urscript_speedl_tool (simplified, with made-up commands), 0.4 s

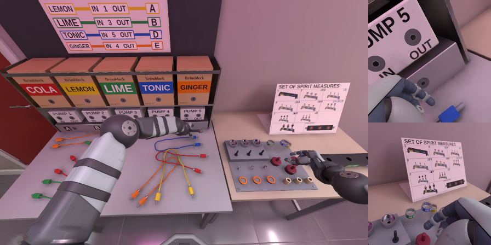R 409 462 271, -37 77 52, 82 1 57, 16, tips 12 19 104, 13 60 106, 5 37 62, -8 34 56. L 44 605 505, 31 95 2, 2 1 -100, 21, tips 13 -16 105, 13 -62 106, 6 -37 62, -8 -33 55. Base. Head 0 45. Camera 648, 0 71 71, 100 0 0

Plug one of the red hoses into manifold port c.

right: speedl(in_tool([0.000, 0.000, 0.000, 0.00, 0.00, 0.00]), a=5)
right: rq_move(204)
right: set_thumb([0.000, 0.000, 0.000])
right: set_index([0.000, 0.000, 0.000])
right: set_middle([0.000, 0.000, 0.000])
right: set_ring([0.000, 0.000, 0.000])
left: speedl(in_tool([0.039, -0.001, -0.121, 0.00, 0.00, 0.00]), a=5)
left: rq_move(190)
left: set_thumb([0.000, 0.000, 0.000])
left: set_index([0.000, 0.000, 0.000])
left: set_middle([0.000, 0.000, 0.000])
left: set_ring([0.000, 0.000, 0.000])
set_base([0.000, 0.000, 0.000])
set_head([0.00, 0.00])
